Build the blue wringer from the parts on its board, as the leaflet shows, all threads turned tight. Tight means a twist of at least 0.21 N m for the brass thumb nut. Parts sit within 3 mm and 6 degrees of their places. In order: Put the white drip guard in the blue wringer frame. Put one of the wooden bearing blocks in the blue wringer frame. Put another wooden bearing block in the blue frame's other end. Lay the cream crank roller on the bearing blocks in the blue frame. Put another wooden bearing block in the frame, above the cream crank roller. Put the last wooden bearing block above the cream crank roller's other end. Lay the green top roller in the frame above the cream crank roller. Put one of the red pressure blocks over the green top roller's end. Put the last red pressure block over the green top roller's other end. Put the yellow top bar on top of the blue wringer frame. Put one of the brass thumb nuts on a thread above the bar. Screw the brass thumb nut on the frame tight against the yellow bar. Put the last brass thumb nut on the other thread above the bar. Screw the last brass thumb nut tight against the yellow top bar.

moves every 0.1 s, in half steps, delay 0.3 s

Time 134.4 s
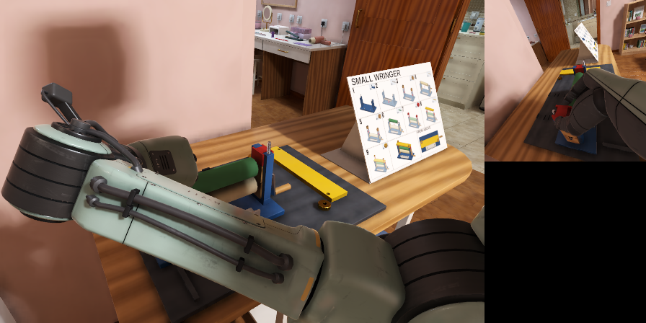C531 R460571362459565564585502552014t520531649i521574650m508554576r487551567e543553286

hold
R501502498
hold
hold
R502514497
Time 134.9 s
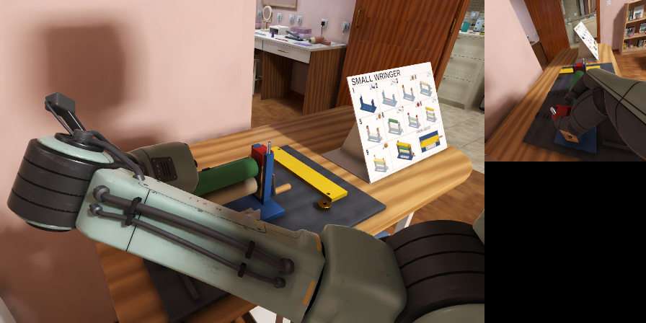C531 R460573362459565564585502552014t520531649i521574650m508554576r487551567e543554286

R502526497
R502526497
R502518497
R502510497
hold
hold
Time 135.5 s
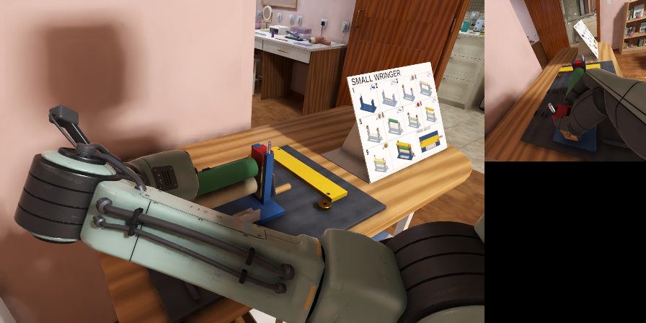C531 R460578362459565564585502552014t520531649i521574650m508554576r487551567e544554286

R501502498502500501500t502516496i502486495
R501504498503500502500t501505499i501495499
R502502497500500500500t500499500i500501500
hold
Rt500499500
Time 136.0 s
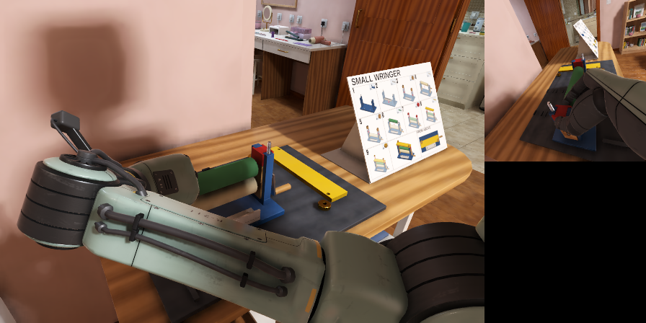C531 R460578362459564565585502552015t520531649i521574650m508554576r487551567e544554286

R502498497502500501500i500501500
R506480492t500497500i500503500
R512458486t499494499i498509499m500499504r500499504
R519434484498500499500t499491500i498512499m500498508r500498506
R529424491495500497500t499490500i498513500m500498509r500499508
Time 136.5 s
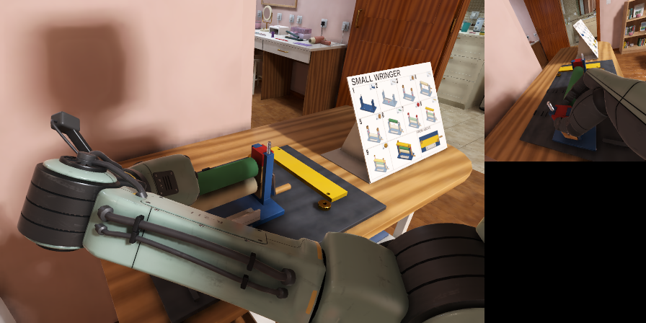C531 R460578361459564565585502552018t520528649i521577651m508554576r487551567e545555285

R548442519490500493500t500490500i500512500m500499509r500499507
R569468549485500490500t500490500i500511500r500499506
R577490567484500488500t500489500i500511500m499501504r500499504
R578500573482500487500t500489500i500511500
R576502573484500488500r500500501
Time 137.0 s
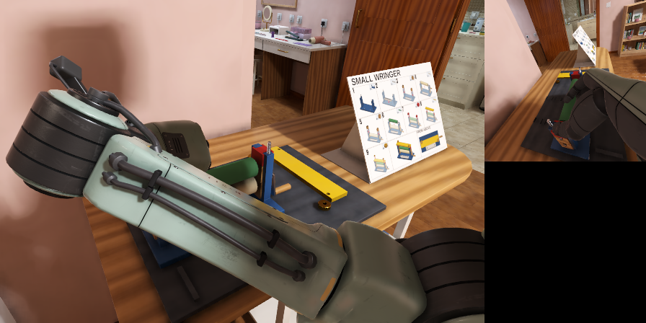C531 R469563362461569561585502552038t519516649i520593650m508552586r487549576e548556288

R575502570484500488500t500497500m500500501r500500501
R575500570484500488500
R576498573484500488500t500502500
R577498574485500487500
R576500573485500487500
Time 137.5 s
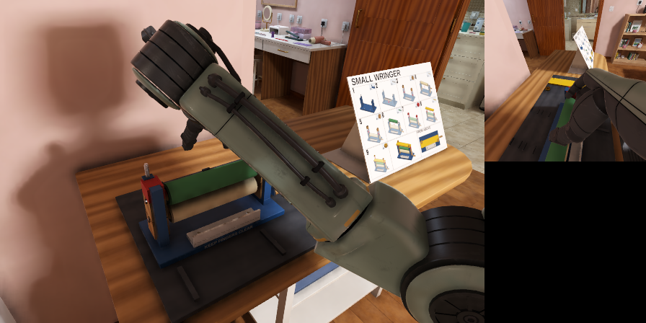C531 R490563382469583547585502553056t519504649i520606650m508553589r487549579e554557299

R574502572484500488500
R575508570484500488500
R573518569484500488500
R570530567484500488500
R567544565484500488500
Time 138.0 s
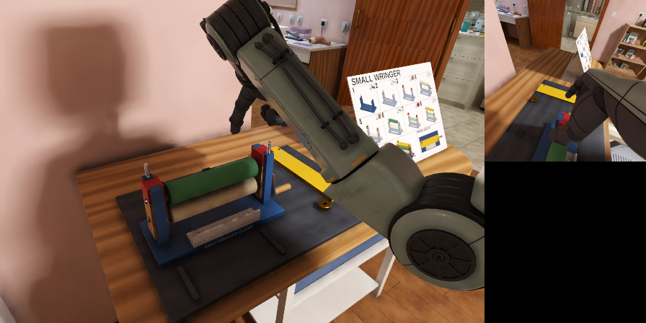C531 R509563400478591534585501553054t519505649i520606650m508553590r487549580e557555309

R563554560485500487500
R558564553485500487500
R552572551484500488500
R546576545485500490500
R541572539487498491500
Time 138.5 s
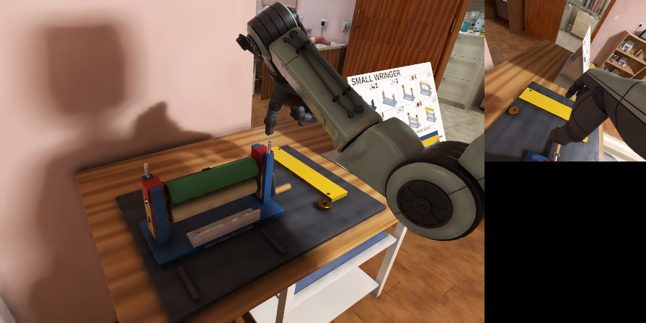C531 R528573418488598518585500553054t519506649i520606650m508553590r487549580e561551322

R532566528489498492500
R523558519491500491500
R511550508495500494500
R503538500
R501520496
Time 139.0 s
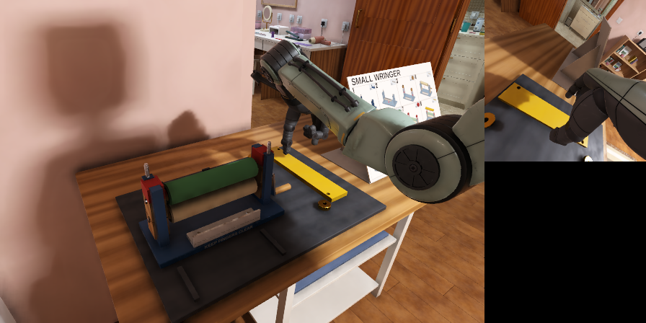C531 R541594431499600501584500554054t519506649i520606650m508553590r487549580e564545333

hold
hold
R502500497
R502502497t500502500i500499500
R502514497t500505500i500495500
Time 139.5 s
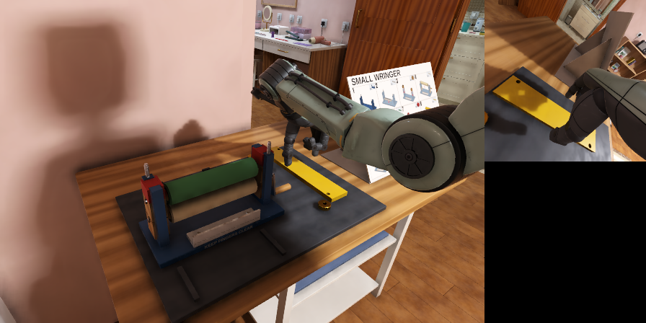C531 R542601432501600500584500554054t519506649i520606650m508553590r487549580e564544334

R502526497t500505500
R503532495t500505500i500495500
R503532495t500505500i500495500
R503528495t500505500i500495500
R502520497t500504500i500495500
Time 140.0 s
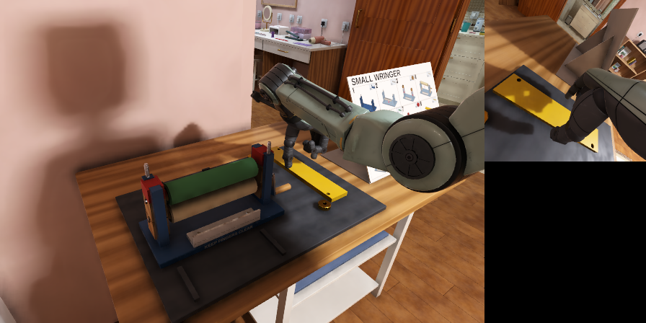C531 R542604432501600500584500554049t519509649i520602650m508553590r487549580e564544334

R502510497t500504500i500495500
R502504497t500504500i500495500
R503502495502500501500t500504500i500495500
Rt500504500i500495500
Rt500504500i500495500
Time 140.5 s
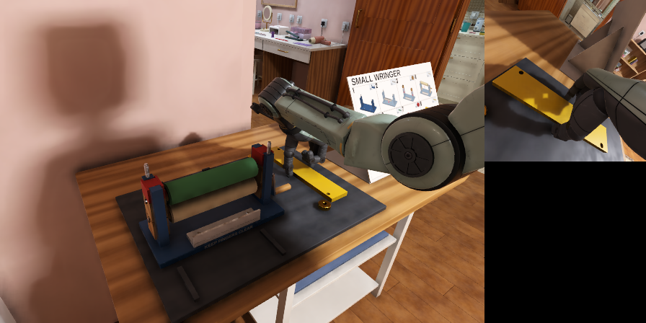C531 R542611432501600500584499554039t519516649i520595650m508553590r487549580e563544334

Rt500504500i500499500
Ri501494499
Rt501515498i502484497m500500497r500500497
Rt502525495i503474494m500500496r500500496
R502502497498500499500t502528494i503473494
Rt502529494i503472494m500500496r500500497
Ri504472494m500500496r500500497
